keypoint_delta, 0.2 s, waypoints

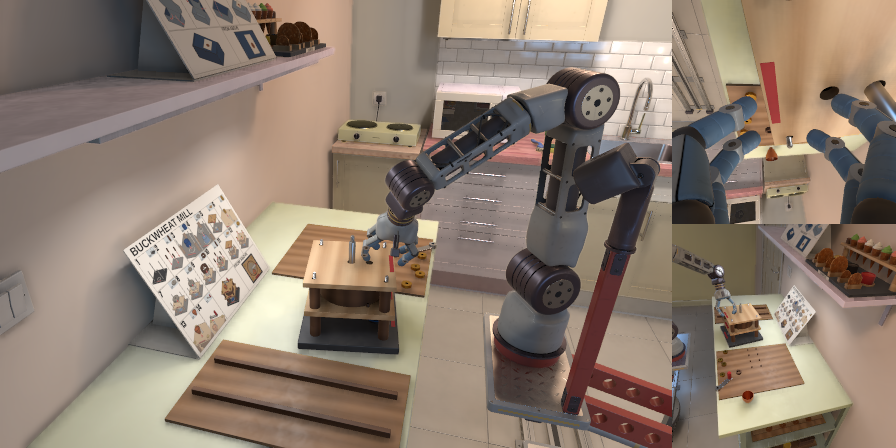R 135 545 985, -6 88 47, -99 -11 8, 66, tips 18 -31 147, 18 50 147, -18 30 147, -18 -32 147. Base. Camera 746, 1 43 90, 100 -1 0

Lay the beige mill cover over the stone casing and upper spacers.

R503456509496500496504504492t500504500i500495500m500495500r500504500 B500500500
